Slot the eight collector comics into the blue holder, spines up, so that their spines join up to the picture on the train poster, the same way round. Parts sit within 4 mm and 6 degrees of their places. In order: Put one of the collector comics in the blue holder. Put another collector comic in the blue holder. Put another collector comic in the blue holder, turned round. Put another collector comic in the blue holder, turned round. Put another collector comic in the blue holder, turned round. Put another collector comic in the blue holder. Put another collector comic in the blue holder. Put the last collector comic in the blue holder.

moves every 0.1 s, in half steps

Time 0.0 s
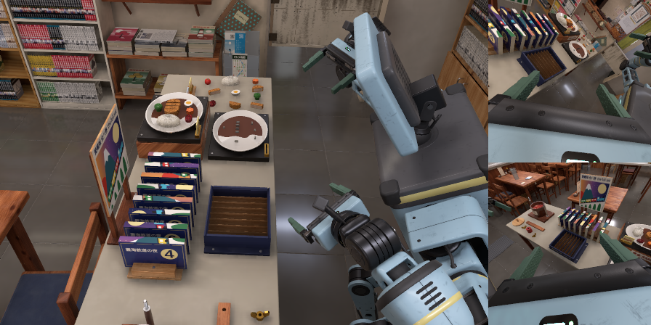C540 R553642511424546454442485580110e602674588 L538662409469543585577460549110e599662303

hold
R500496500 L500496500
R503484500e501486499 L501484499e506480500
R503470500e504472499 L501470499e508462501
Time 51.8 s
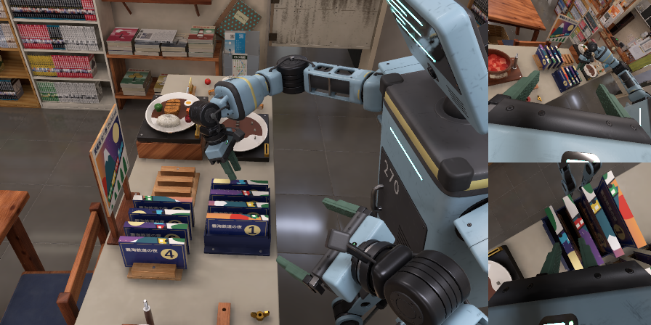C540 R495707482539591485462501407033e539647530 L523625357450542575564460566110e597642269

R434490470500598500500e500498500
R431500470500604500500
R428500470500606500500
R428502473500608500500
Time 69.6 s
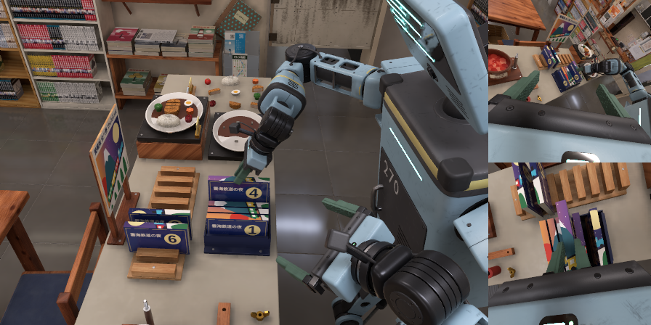C540 R497700467455589503505499600019e546643538 L523625357450543575564460566110e597642269

R501562499e500522497
R501544499
R500522500
R501512501
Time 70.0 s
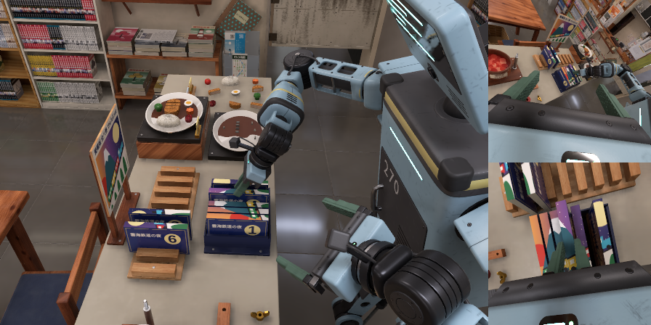C540 R497710467455589503505499600019e546647537 L523625357450543575564460566110e597642269

hold
hold
hold
R500502500
R500506500
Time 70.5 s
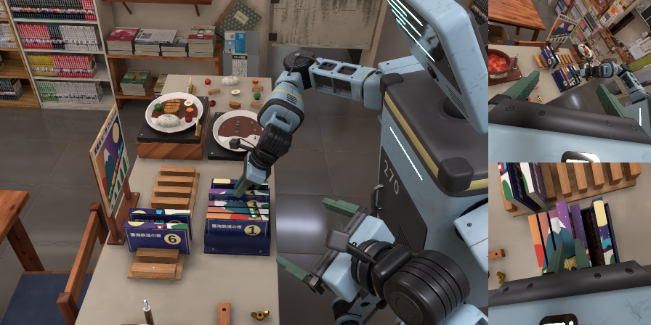C540 R497711467455589503505499600019e546647537 L523625357450542575564460566110e597642269

R501516499
R501522499
R500520500
R500512500500500500514
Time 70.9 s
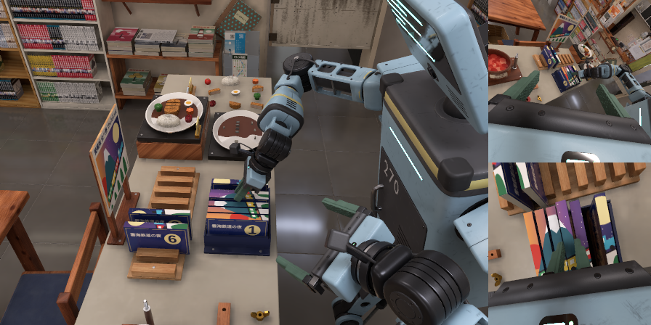C540 R497715467455589503505499600019e546649537 L523625357450542575564460566110e597642269

hold
hold
hold
hold
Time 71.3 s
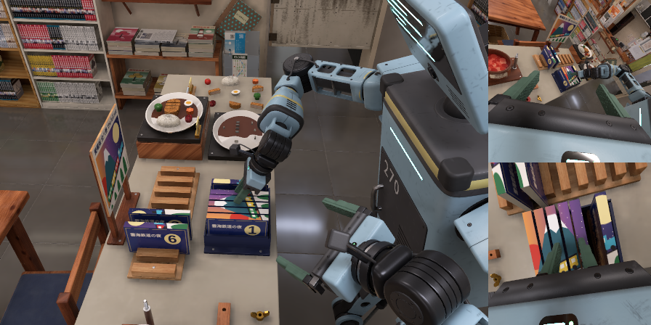C540 R497716467455589503505499600033e546650537 L523625357450542575564460566110e597642269

hold
R500496500
R497488500
R492474497
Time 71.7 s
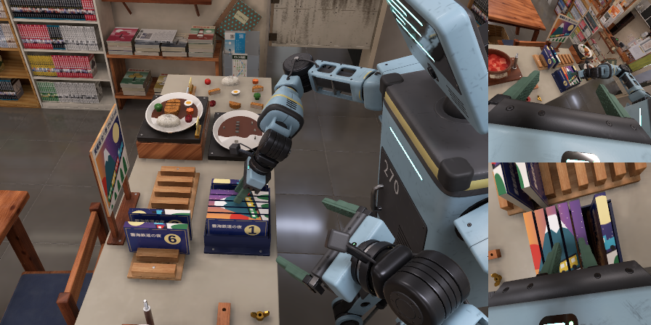C540 R497715467455589503505499600033e546649537 L523625357450542575564460566110e597642269

R482462492
R461460481
R439464471e464480465
R419476462e453484450
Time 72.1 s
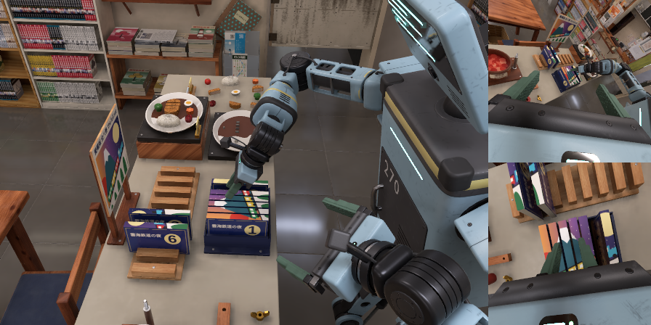C540 R489707463456590503505499600033e541646533 L523625357450543575564460566110e597642269

R408490456e450494437
R402500453
R398498451500500500500
R397502453
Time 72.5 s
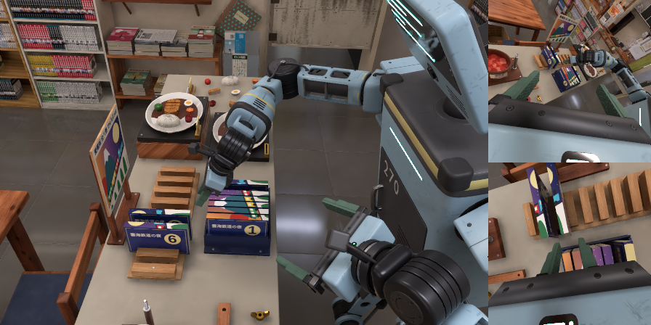C540 R468706453456590503505499600033e530645518 L523625357450543575564460566110e597642269

R398502451500500500500
R404506454
R410508459
R430512469
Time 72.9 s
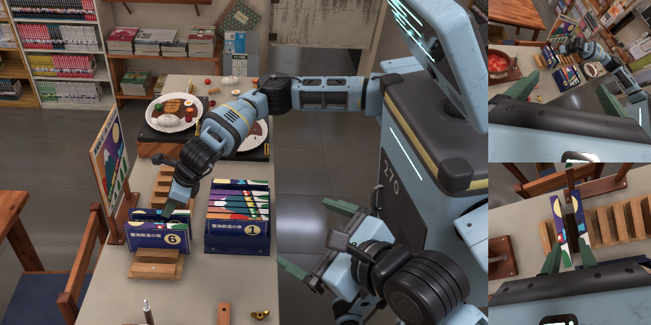C540 R450707445457590503505498600033e523647498 L523625357450543575564460566110e597642269

R450514477
R472512487
R488508495
hold
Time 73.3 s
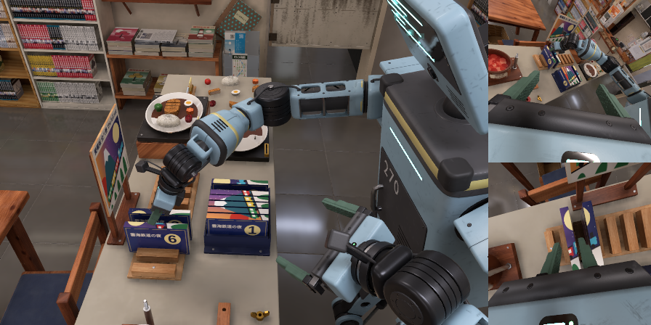C540 R440710440457590503505498600033e521648489 L523625357450542575564460566110e597642269

R499502501500500500500
hold
hold
hold
R500508500
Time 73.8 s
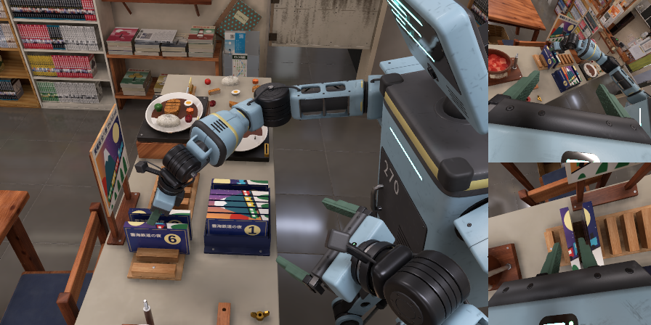C540 R440710440457590503505498600033e521648489 L523625357450542575564460566110e597642269

R500516500
R500532500
R500540500
R500534500
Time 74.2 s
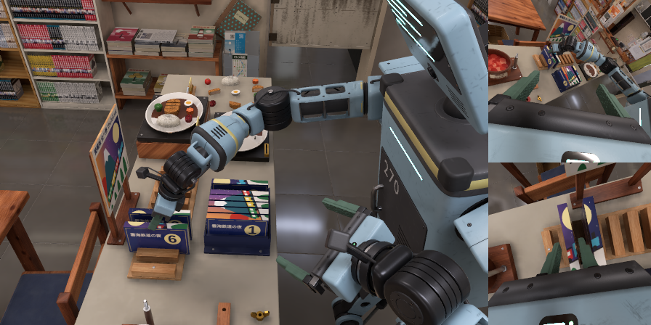C540 R440715440457590504505498600033e521652488 L523625357450542575564460566110e597642269

R500518500
R500508500
hold
R500500500
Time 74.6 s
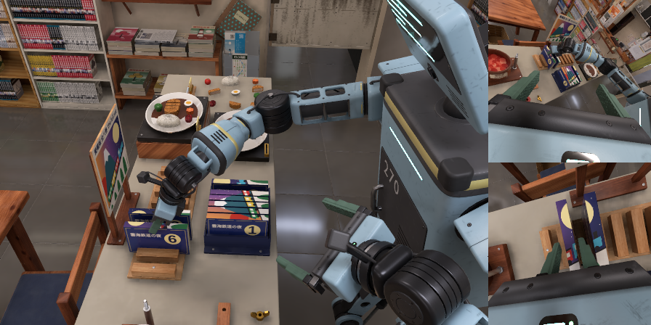C540 R440718440457590503505498600033e522653487 L523625357450542575564460566110e597642269

R500500500500500500467
hold
hold
hold
